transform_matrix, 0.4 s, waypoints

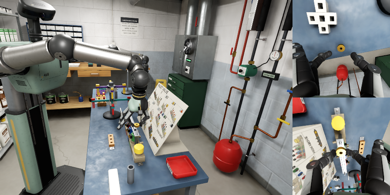R 687 -125 163, -7 11 -99, -90 -44 2, 21, tips 0 -21 144, 23 88 141, 0 18 146, -23 77 145. L 525 650 64, -1 -1 -100, -18 98 -1, 50, tips 0 35 145, 23 -100 132, 0 -33 147, -23 -103 129. Base. Camera 881 -814 564, -20 92 -35, 97 23 5
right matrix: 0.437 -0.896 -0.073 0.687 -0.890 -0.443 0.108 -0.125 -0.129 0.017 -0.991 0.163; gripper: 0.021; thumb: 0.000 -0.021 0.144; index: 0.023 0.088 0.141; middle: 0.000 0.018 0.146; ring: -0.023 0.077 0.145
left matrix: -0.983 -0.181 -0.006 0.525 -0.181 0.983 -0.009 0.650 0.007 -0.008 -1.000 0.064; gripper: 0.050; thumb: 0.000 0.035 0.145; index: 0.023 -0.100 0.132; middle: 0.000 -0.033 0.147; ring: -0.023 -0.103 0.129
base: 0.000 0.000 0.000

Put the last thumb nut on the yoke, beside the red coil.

right matrix: 0.436 -0.896 -0.085 0.688 -0.891 -0.443 0.102 -0.124 -0.129 0.031 -0.991 0.150; gripper: 0.006; thumb: 0.000 -0.012 0.141; index: 0.023 0.089 0.140; middle: 0.000 0.004 0.141; ring: -0.023 0.078 0.145
left matrix: -0.983 -0.181 -0.006 0.527 -0.181 0.983 -0.010 0.649 0.008 -0.009 -1.000 0.041; gripper: 0.035; thumb: 0.000 0.026 0.145; index: 0.023 -0.103 0.129; middle: 0.000 -0.024 0.147; ring: -0.023 -0.102 0.129
